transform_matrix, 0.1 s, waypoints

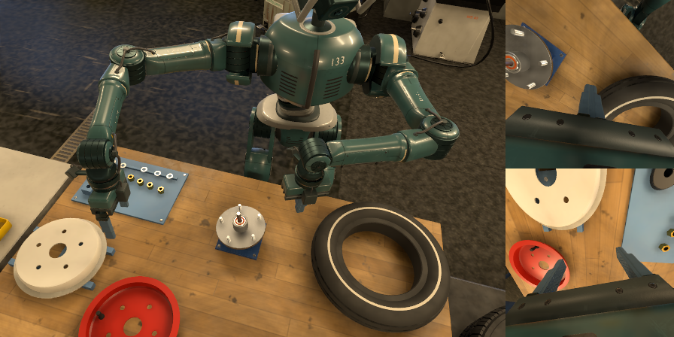R 532 -472 127, 14 2 -99, -99 -4 -14, 94. L 445 -8 126, -1 -1 -100, -25 97 -1, 0. Base. Camera 981 -126 894, -65 -2 -76, -8 100 5
right matrix: 0.038 -0.989 0.142 0.532 -0.999 -0.036 0.018 -0.472 -0.012 -0.143 -0.990 0.127; gripper: 0.094
left matrix: -0.969 -0.246 -0.009 0.445 -0.246 0.969 -0.008 -0.008 0.011 -0.006 -1.000 0.126; gripper: 0.000
base: 0.000 0.000 0.000

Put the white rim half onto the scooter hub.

right matrix: -0.433 -0.885 0.171 0.547 -0.901 0.427 -0.077 -0.568 -0.005 -0.188 -0.982 0.111
left matrix: -0.970 -0.243 -0.010 0.445 -0.243 0.970 -0.018 -0.007 0.014 -0.015 -1.000 0.127
